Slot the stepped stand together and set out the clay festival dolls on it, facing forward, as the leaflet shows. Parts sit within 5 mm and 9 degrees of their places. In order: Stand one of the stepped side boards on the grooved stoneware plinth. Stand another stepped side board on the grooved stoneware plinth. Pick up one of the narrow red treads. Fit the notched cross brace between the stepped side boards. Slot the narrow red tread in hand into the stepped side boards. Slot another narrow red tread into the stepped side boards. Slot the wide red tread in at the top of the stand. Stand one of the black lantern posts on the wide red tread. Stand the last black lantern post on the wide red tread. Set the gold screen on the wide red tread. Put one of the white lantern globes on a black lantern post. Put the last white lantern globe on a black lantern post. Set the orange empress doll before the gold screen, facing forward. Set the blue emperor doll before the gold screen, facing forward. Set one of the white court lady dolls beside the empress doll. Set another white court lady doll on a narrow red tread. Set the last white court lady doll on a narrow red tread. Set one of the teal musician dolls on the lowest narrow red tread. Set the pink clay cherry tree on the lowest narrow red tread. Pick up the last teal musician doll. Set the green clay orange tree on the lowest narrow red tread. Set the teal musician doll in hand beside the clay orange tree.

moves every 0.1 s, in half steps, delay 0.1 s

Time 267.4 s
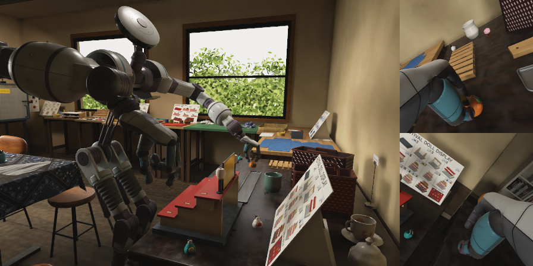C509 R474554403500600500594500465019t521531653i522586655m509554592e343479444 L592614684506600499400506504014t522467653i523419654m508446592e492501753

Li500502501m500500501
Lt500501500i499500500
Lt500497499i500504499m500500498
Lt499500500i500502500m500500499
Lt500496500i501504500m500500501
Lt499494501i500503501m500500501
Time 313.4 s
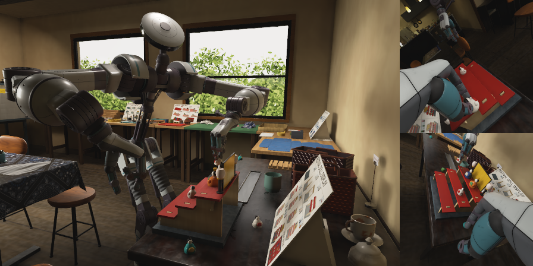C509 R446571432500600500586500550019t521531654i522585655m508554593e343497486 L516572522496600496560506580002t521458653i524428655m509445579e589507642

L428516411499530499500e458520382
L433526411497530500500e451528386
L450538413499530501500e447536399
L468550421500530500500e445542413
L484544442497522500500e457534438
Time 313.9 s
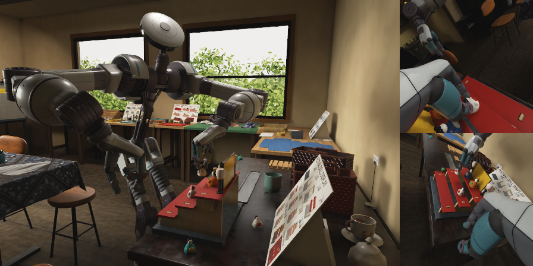C509 R446571432500600500586500550019t521531654i522585655m508554593e343497486 L502578502495600497578506563002t521458653i524428655m509445579e576515614

L492532465497514500500
L501516484
hold
hold
hold
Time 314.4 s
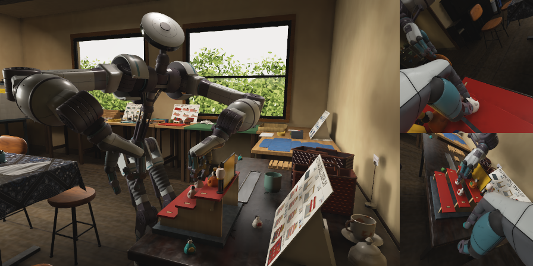C509 R446570432500600500586500550019t521531654i522585655m508554593e343497486 L501584495495600497583506555002t521458653i524428655m509445579e572518609

L501506501499496501500
L501510501497490503500
L503512503496486504500
L504512504494486503500
L503512503
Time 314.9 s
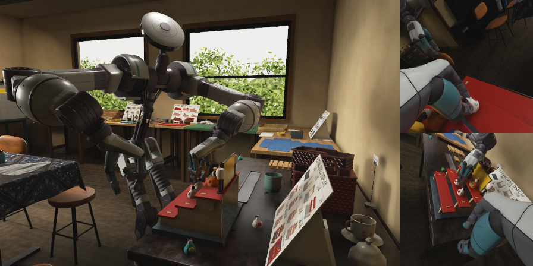C509 R446570432500600500586500550019t521531654i522585655m508554593e343497486 L501586495493600494579509561002t521458653i524428655m509445579e574520613

L500510500t502495499i501505499
Lt501498500i500502500
Lt500501500i500500499
Li500499500
Lt500501500
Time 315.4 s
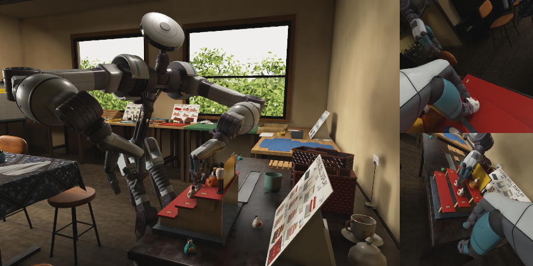C509 R446570432500600500586500550019t521531654i522585655m508554593e343497486 L501588495493600493577510563003t521459653i524427655m509445579e574521613

Lt500501500i500499500
Lt500503500i499497500
Lt500505500i499493499m500501503
Li499494500m500500505
Lt500502500m500503507
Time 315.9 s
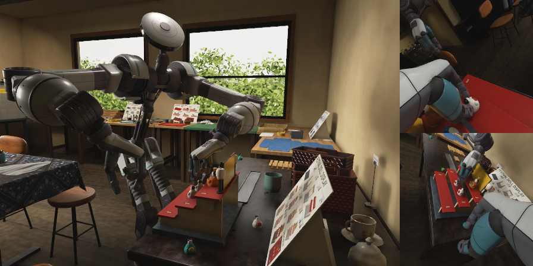C509 R446570432500600500586500550019t521531654i522585655m508554593e343497486 L501588495493600493577510563011t521464653i523420655m509445581e574521613

Lm500500508
hold
Lm500499505
hold
Lm500500503
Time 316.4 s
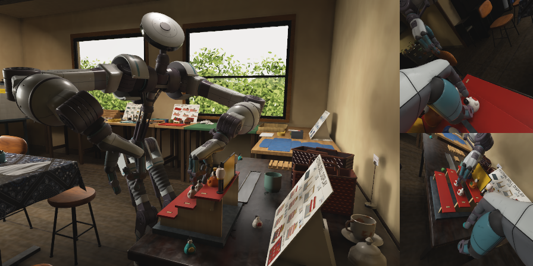C509 R446570432500600500586500550019t521531654i522585655m508554593e343497486 L501588495493600493577510563011t521464653i523419655m509446591e574521613

R503500500 L500498500t500502500i500498500
R517498500 L500484500t500503500
R538498501501500499500 L500466500t500502500
R565512502 L503436500500498500500t500503500i499497500e513462498
R586532503501500499500 L507412498500494500500e517446500
R593554504501500496500 L514396497501492501500e518438501
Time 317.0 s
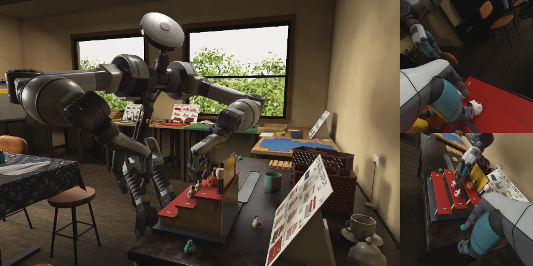C509 R456572432501600501586499550019t521531654i522585655m508554593e352502482 L501578495493599492577510563016t521468653i523416655m509446592e576514613

R589570503 L520394494503494500500i500499500e516438501
R581584503501502496500 L532398492503494500500e514442503
R574590502 L545402488501494499500e513446504
R562596502500500497500 L566422483501492499500e513460510
R552594501500500497500 L583440477500492500500e510470510
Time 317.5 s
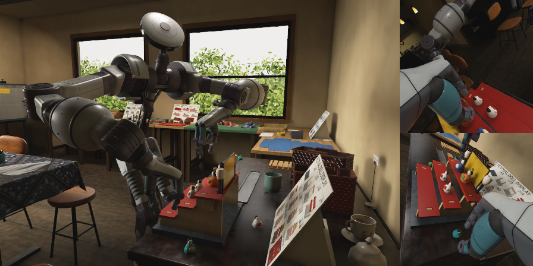C509 R479594433504600503586495550019t521531654i522585655m508554593e370516478 L512550493495600493572509569018t521469653i523415655m509446592e580500615

R535576501500502497500 L599474476501492501500e507490513
R523552500 L603502474501494501500e503504508
R508524500 L597534477501494499500
R503508500499500499500 L589554477501492499500
L579570479501492499500
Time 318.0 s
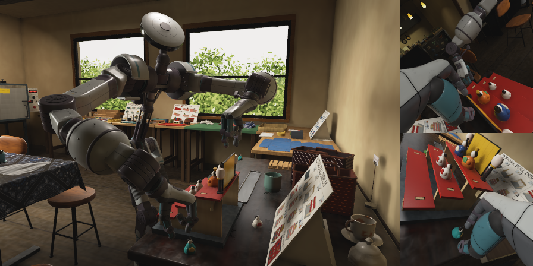C509 R485606434505600503587494549019t521531654i522585655m508554593e376522479 L535551488494600494568508573018t521469653i523415655m509446592e580502616

R500500500 L572582480500492497500e491536497
L563590483500492497500e490538496
L555596486500492497500e487542496
L545602488500494497500e484548493
L538604489500494497500e483548492
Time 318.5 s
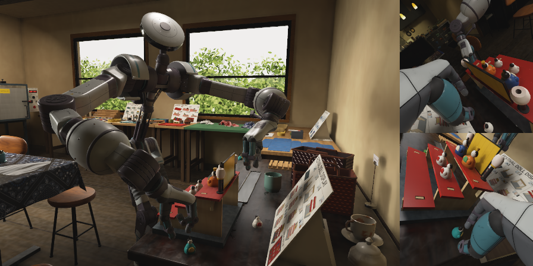C509 R485606433505600503587494549019t521531654i522585655m508554593e376522479 L553576483495600495563507578018t521469653i523415655m509446592e577513615

L530608492500492497500e480552492
L524606493500492497500e477550492
L515606496499492499500e476552490
L510602498500494500500e474548492
L504578499500494497500
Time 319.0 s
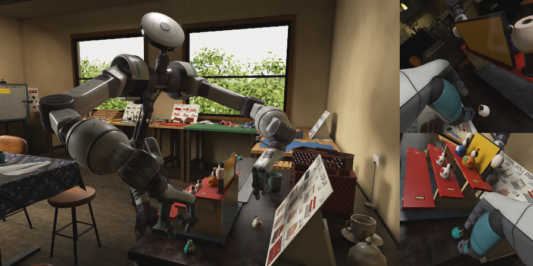C509 R485606433505600503587494549019t521531654i522585655m508554593e376522479 L559603482495600495558507581018t521469653i523415655m509446592e571527612

L504550499500496497500
L500524500
hold
hold
hold
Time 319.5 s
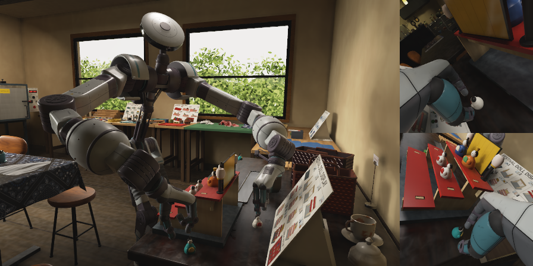C509 R485606433505600503587494549019t521531654i522585655m508554593e376522479 L559610482497600495556506582018t521469653i523415655m509446592e569530611

L493504496500498500500
L487510493500496500500t500499501i500503500
L483522492500496500500i500502500
L483528492500496500500t501496499i501505499m500500499
L489530495t500498500i500502500m500500501
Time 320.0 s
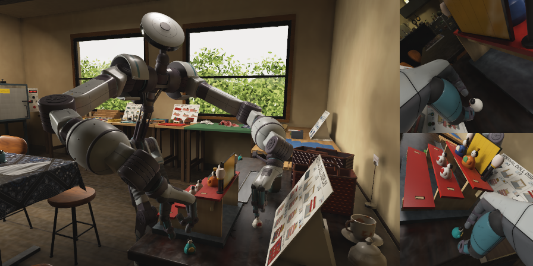C509 R485606433505600503587494549019t521531654i522585655m508554593e376522479 L556614480497600495554506584015t521467654i523417655m509446592e567532610

L496524499t500497500i500502500m500500501
L500514500t500495499i500504499m500500499
Lt500499500i500501500m499500500
hold
Lt500501501i500499501m500500501
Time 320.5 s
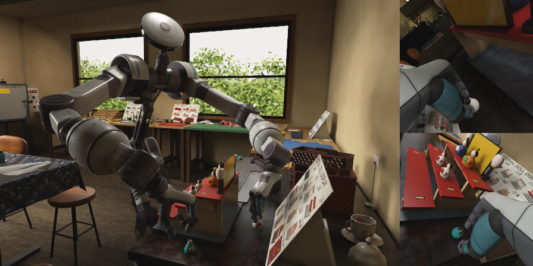C509 R485606433505600503587494549019t521531654i522585655m508554593e376522479 L556617480497600495554506584011t521464653i523420655m508446593e566534609

Lt500496500i500504500
Lt500497499i500504499m500500499
Lt500498500i500502500m500500501
Lt500499500i500501500m500499500
L500502500t501496499i501504499m500500498
Lt500498500i500502500m499500500
Lt500496500i500504500m500500501
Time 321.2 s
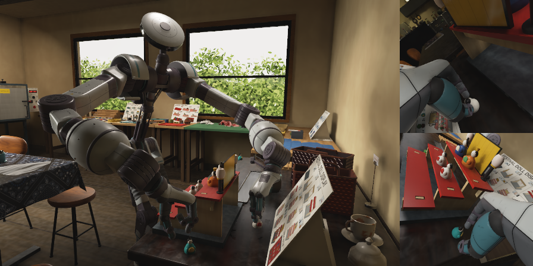C509 R485606433505600503587494549019t521531654i522585655m508554593e376522479 L556617480497600495554506584003t522459653i524425654m508446592e566534609

Lt500502501
Li501504500
Lt500497499i500502499m500500499
Lt501493498i501505498m500501496
Lt501492498
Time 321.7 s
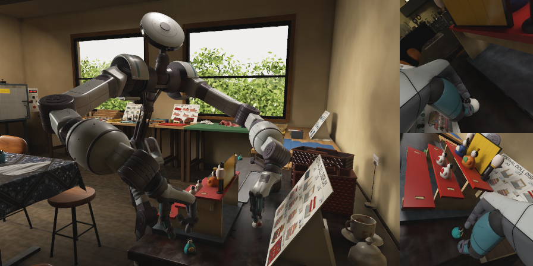C509 R485606433505600503587494549019t521531654i522585655m508554593e376522479 L556617480497600495554506584002t522459653i524428654m509446592e566534609

Lt500493498i501506498m500500496
Lt500494499m500500496
Lm500500496
Lm500500496
R500500500500498500500 L500496500m500500496
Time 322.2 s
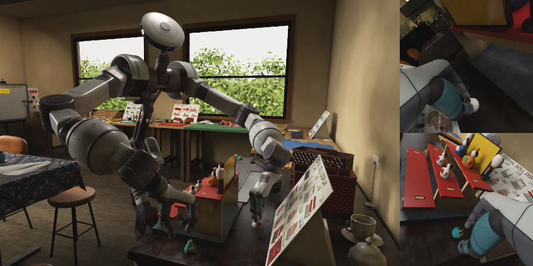C509 R485606433505600503587494549019t521531654i522585655m508554593e376522479 L556617480497600495554506584001t522458653i524428654m509446585e566534609

R500498500500492500500 L500486500500502500500
R503494500500482500500 L500470500500506500500m500500496
R504486501500466500500 L500444500500518500500e510472493
R506482503500450500500 L500420500500532500500e508460483
R509480503500440500500 L499400501500542500500m500499498e504452473
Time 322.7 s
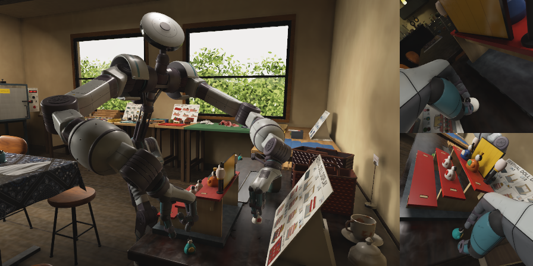C509 R485604434505600504577494564019t521531654i522585655m508554593e383523477 L555609480497600495561506579001t522458653i524428654m509446580e568529608

R511482503500438503500 L496390504501548501500e498448465
R516480504500436503500 L493384504501550501500e495442456
R517484505500436503500 L489384506503552500500e491440455
R518488507500436503500 L486384509503550500500e488438452
R520492508500436503500 L480384512503550500500e484438454
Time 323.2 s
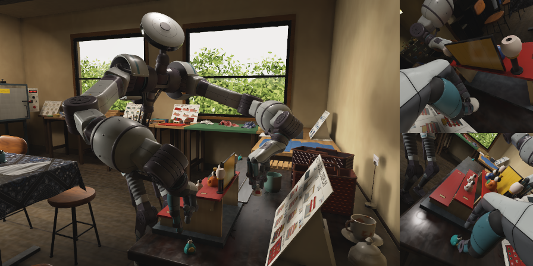C509 R488600435503600506531493595019t521531654i522585655m508554593e405523476 L554580481495600496589506546002t522458653i524428654m509445579e567515599

R521496510500436503500 L476386516503550500500e484436454
R521504510499436504500 L468390519504552501500e480438458
R520510508497436503500 L461396526504552501500e482444464
R518512507499436501500 L451400531503552500500e485448472
R514516508499436504500 L438414541503552500500e491458483
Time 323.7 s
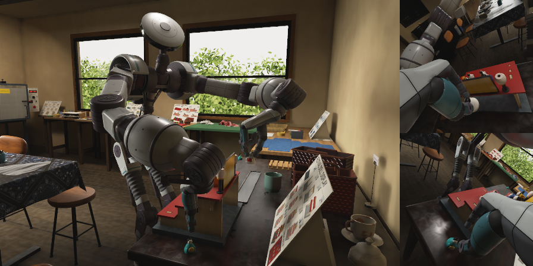C509 R493600437500600506474494597019t521531654i522585655m508554593e426521477 L546552486494600499600506503002t522458653i524428654m509445579e565500591

R513518507497436503500 L424432549503552500500e494472489
R510520507499438501500 L412468557503552500500e496494493
R509518503499442501500 L408500558503552500500e493510493
R506514503499456501500 L410538555504552501500e490510490
R503510500499472501500e510488498 L420562551504552501500e487506487
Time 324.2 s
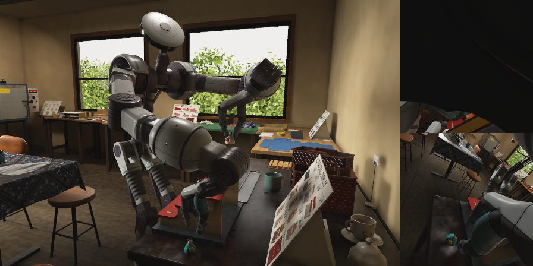C509 R496605439496600505429494570019t521531654i522585655m508554593e435520479 L525542499495600501591505458002t522458653i524428654m509445579e564498590

R501506501499486501500 L431584545504552501500e481514482
L441594538503552500500e476510476
L454604530503550500500e470518474
L464606523503550500500e464530471
L475606517501546501500e463542472
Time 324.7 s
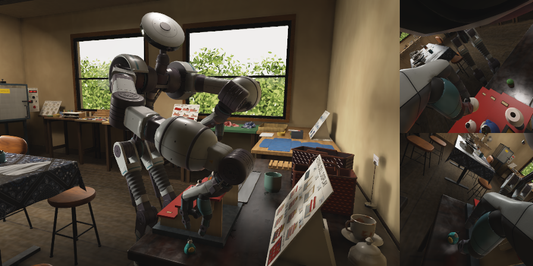C509 R496606439495600504423494563019t521531654i522585655m508554593e436519479 L510565509497600504562506422002t522458653i524428654m509445579e558502584

L483594509500542500500
L493568504499532499500e471538483
L494546503500520497500e479534490
R500500500 L499520501
L499506501500504500500
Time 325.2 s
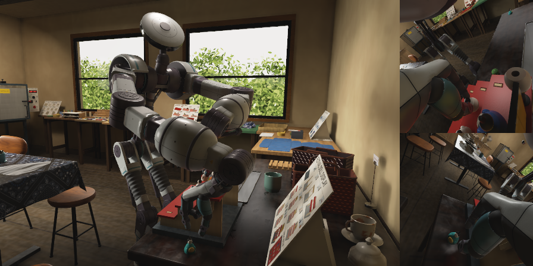C509 R496606439495600504423494563019t521531654i522585655m508554593e436519479 L506584511498600506537506407002t522458653i524428654m509445579e551511581

L500500500
L500500500500500500500
R497502500
R493510502500504500500 L500504500497502500500
R486520503500510500500t500504500i500497500 L500510500496506501500
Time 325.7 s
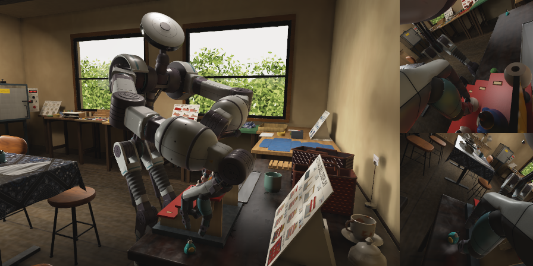C509 R496606439495600504423494563019t521531654i522585655m508554593e435519479 L506584511498600506537506407002t522458653i524428654m509445579e551511581

R482532505500512500500t500504499 L500514500496508501500
R482542502500510500500t501507499i501493499m500500498 L500514500497508500500
R489542500t500501500i500498500m500501500 L499510499
R497532500t500503500i500496499m500500499 L499508499
R501518501t500499500i500501500m500500501
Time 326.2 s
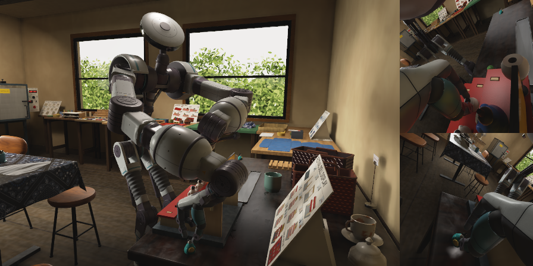C509 R492616439495600505428494569011t522536653i523580655m508555592e435524481 L506588511497600503531504405002t522458653i524428654m509445579e551513581

L501502501
R500500500t500499500
Rt500501500i500499500 Lt500495498i500503499
R500502500t500504500i500496500 Lt500498500i500501500
Lt500501500i500499500
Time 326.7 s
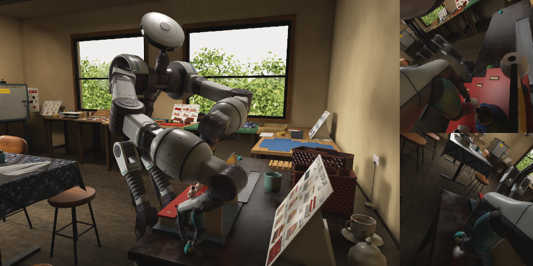C509 R492617439495600504428494569010t522537653i523579655m509554593e435525481 L506588511498600503531504405002t522458653i524427654m509445579e551513581

Rt500502500
Rt500499500 Lt500501500i500499500
Rt500499500 Lt500501500
Rt500503499i501496499m500500499 Lt500503500i499497500
Rt500500501i500499500m500500501 Lt500504500
Rt500500501m500500501 Li499497500m500500502
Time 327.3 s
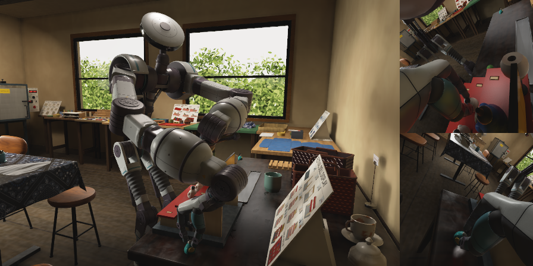C509 R492617439495600504428494569004t522540653i524574654m509554592e435525481 L506588511498600503532504405007t521462653i524424654m509445579e551513581

Rt500503499i500497499m500500498 Li500497500m500501506
Rt500502500i500499501m500500499 Lm500501505
Rt500505500i500497501 Lm500501508
Rt500501500i500501500m500500501 Lm500500505
Rt500506499i501495498m500500498 Li499499500m500499505
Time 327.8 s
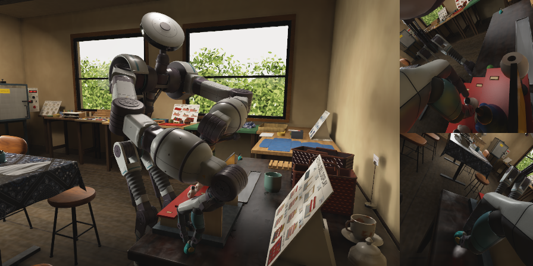C509 R492617439495600504428494569002t522542653i524574655m509554592e435525481 L506588511497600503532504405010t521463653i524421654m509446588e551513581

Rt500507498i501494498m500500496 Lm500500503
Lm500500503
Ri501494498m500500496 Lm500500503
Rm500500496
Rt501506498m500500496
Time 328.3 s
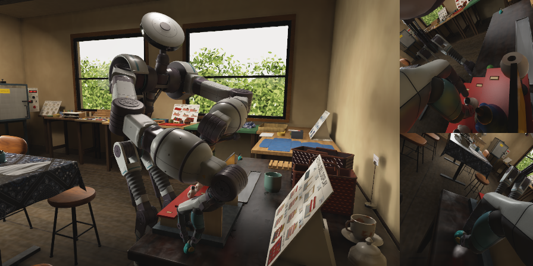C509 R492617439495600504428494569000t521543653i524573654m509555586e435525481 L506588511497600503532504405010t521463653i523420654m509446592e551513581

Rm500500496
hold
Rm500500496
hold
hold
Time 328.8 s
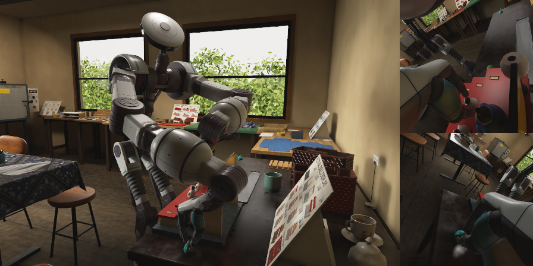C509 R492617439495600504428494569000t521543653i524573654m509555580e435525481 L506588511497600503532504405010t521463653i523420654m509446592e551513581

R499490499500504500500t502506499m500501498 L500484500t500503500i500497500
R496476496500510500500 L501466504499498501500i500498500e514474503
R486460489500524500500 L515446522497490500500t500506500i499495500e541442521
R474452483500540500500 L532436545500478500500t500508500i499493500e564438546
R467442485500554500500 L551434563501468501500t500509500i498490500e580454572
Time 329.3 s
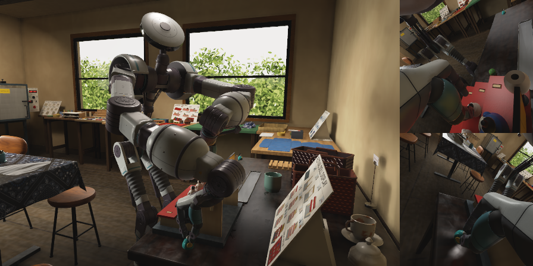C509 R490610437496600504440494580001t522543653i524573654m509556579e430522479 L509578515498600502538502408019t521469653i523415654m509445593e558503585

R466434495500562500500 L561442573501464501500t500507500i499493500e585474591
R466430509501564499500e394474478 L569448575501464501500e584480600
R466432523501564499500e380476484 L573452574503464503500e577480605
R470436540501564499500e370480491 L578458572503462503500e570482609
R473442551503566497500e364482499 L580462572501462501500e564484612
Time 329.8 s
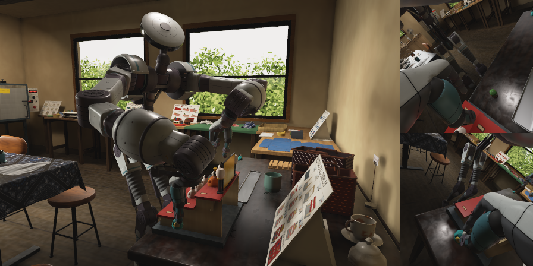C509 R482593441499600504492496600001t522543653i524573654m509556579e403516474 L526565534497600501566503425029t521476653i522408655m509445593e579497611

R476450563503566497500e364480508 L583466572501462501500e557486614
R480456570503566497500e367478513 L585468574501464501500e547484615
R486466575504564496500e373474522 L586472572503464503500e541484615
R487476579504564496500e379472525 L587474571501464501500e534486614
R490488582503566497500e387470530 L587476568501464501500e527488613
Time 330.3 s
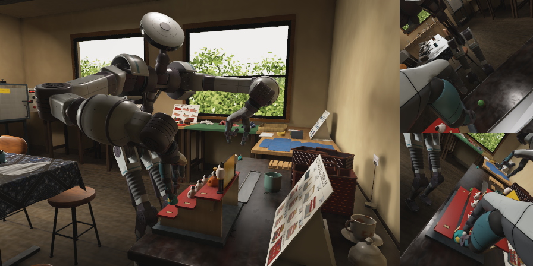C509 R477582460502600504553496585001t522543653i524573654m509556579e370510477 L550556555496600500588503453029t521476653i522408655m509445593e590493642

R494498584503566497500e396468533 L586478569501464501500e520488611
R501510582503566497500e410468533 L589482569501464501500e515488609
R504522582503564497500 L589486569501464501500e509494606
R508530575501562496500 L586486564500464500500e503502600
R510536568501560496500 L583488561501466499500
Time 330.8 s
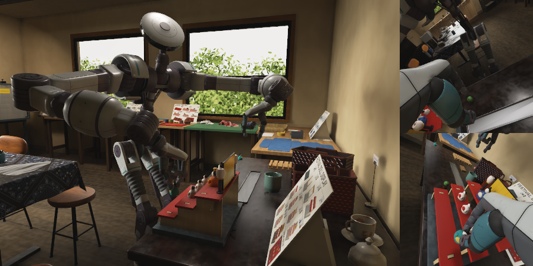C509 R478586480504600502591496542001t522543653i524573654m509556579e349502484 L572551573495600499599504484029t521476653i522408655m509445593e593491670

R509538559500554497500 L580490558503468500500
R509538551500548497500 L579492557501470501500
R509534539499538496500 L579494557500470500500e491494578
R508526530499528496500 L584496562500466500500e490490574
R506514520500518497500 L589496564500464500500e487492574
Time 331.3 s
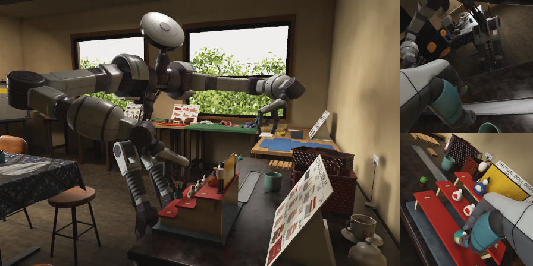C509 R480594490506600501599494510001t522543653i524573654m509556579e345503486 L591550587495600499599505511029t521476653i522408655m509445593e591490691

L593498565500464500500e487496565
L593504565501464499500e485498561
R501500499 L594504564501464499500e484498557
L593508562500464500500e484498551
L593514562500464500500e485500544
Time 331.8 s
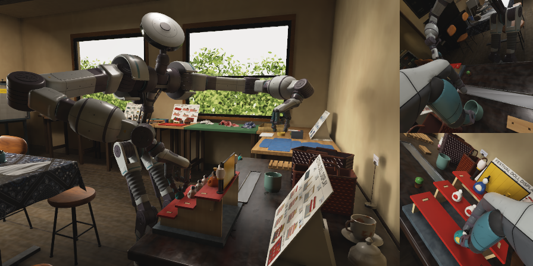C509 R480595491506600501600494506001t522543653i524573654m509556579e345503486 L615550604495600497590506542029t521476653i522408655m509445593e587490706

L593516562500464500500e486502537
L593520559500464497500e488504533
L591526558500464497500e492504523
L591534555501464499500e493508516
L591536552500464500500e494508509
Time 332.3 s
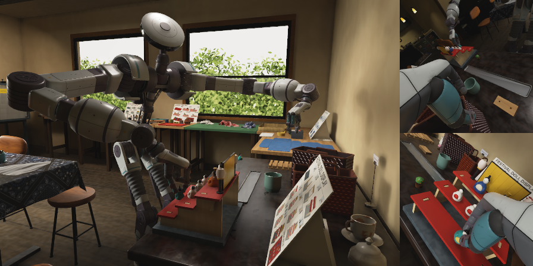C509 R480595491506600501600494506001t522543653i524573654m509556579e345503486 L641557621496600496570506572029t521476653i522408655m509445593e585491712

L587550551500464500500e497516503
L584554545500464497500e499516499
Rt501507498i500495499 L580568541500462497500e504522493
L574578533500462497500
L564590523500464497500
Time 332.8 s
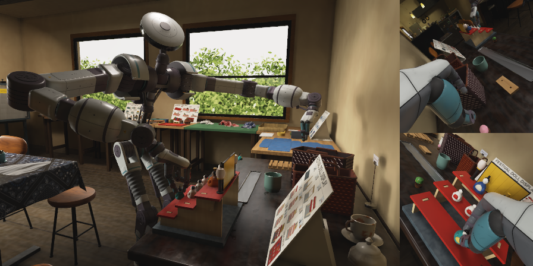C509 R480595491506600501600494506001t522544653i524573655m509556579e345503486 L660572632496600495545506589029t521476653i522408655m509445593e585497711

L554594510500464497500
L540606502500464497500e497538486
L524608493500464497500e497536492
L511604483500466497500e493536496
L503590483500470497500e494534500
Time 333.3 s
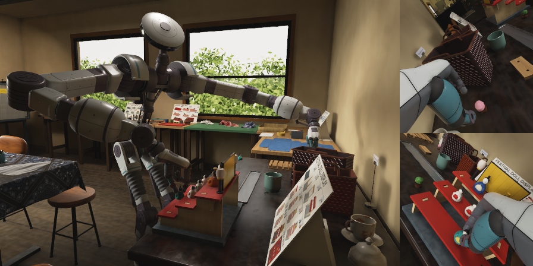C509 R480595491506600501600494506000t522544653i524574655m509556579e345503486 L670600633498600494512506599029t521476653i522408655m509445593e585507706

R500500500 L498562484499478499500e494522503
L497538489499488499500
L497516492
hold
hold
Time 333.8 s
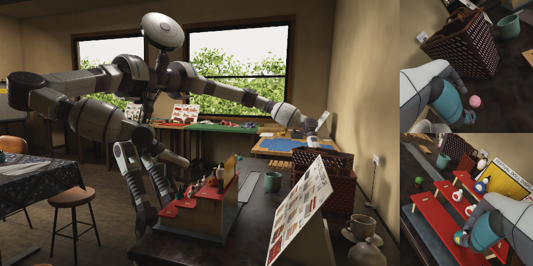C509 R480595491506600501600494506000t522544653i524574655m509556579e345503486 L670606631499600494504506600029t521476653i522408655m509445593e585510706

hold
R499504501499504501500 L496508493
R499508501497510500500 L491518486t500497500i500501500
R499512501497512500500 L491532483
R497514500497512500500 L493536487t501494499i501505499m500500498
